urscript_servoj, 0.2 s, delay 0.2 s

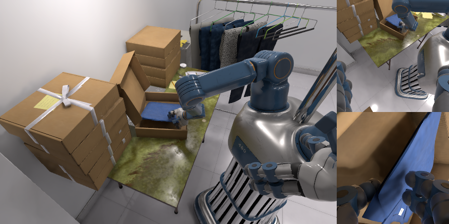R joints 3 91 -46 117 15 -55 67, 322 -454 86, 39 -59 -71, 12 -73 68, 27, tips 0 -26 115, 15 25 117, -15 24 117. L joints -6 0 -21 107 29 79 -11, 370 190 625, 5 -75 -67, -98 -15 10, 115, tips 0 72 116, 15 -71 117, -15 -71 117. Torso joints 358. Camera 634 289 931, -25 -67 -70, -93 37 -2
servoj([0.0557, 1.5904, -0.7974, 2.0466, 0.2673, -0.9641, 1.1627]) # right
rq_move(194) # right
set_thumb([0.000, -0.026, 0.115]) # right
set_index([0.015, 0.025, 0.117]) # right
set_middle([-0.015, 0.024, 0.117]) # right
servoj([-0.1108, 0.0024, -0.3719, 1.8719, 0.4979, 1.3797, -0.2003]) # left
rq_move(0) # left
set_thumb([0.000, 0.072, 0.116]) # left
set_index([0.015, -0.071, 0.117]) # left
set_middle([-0.015, -0.071, 0.117]) # left
set_torso([0.358])

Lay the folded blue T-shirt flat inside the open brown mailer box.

servoj([0.1073, 1.4612, -0.7640, 1.9170, 0.1200, -0.5375, 1.1430]) # right
rq_move(133) # right
set_thumb([0.000, -0.041, 0.114]) # right
set_index([0.015, 0.036, 0.117]) # right
set_middle([-0.015, 0.039, 0.117]) # right
servoj([-0.1113, 0.0023, -0.3715, 1.8719, 0.4976, 1.3794, -0.1993]) # left
